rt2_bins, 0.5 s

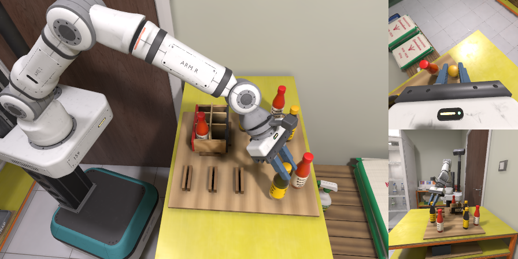R 834 22 1015, 61 -21 -76, -31 -95 1, 24. Base. Camera 780 -364 1600, -28 58 -77, 93 35 -7

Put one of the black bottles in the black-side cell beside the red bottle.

0 65 167 159 128 128 138 254 128 128 128
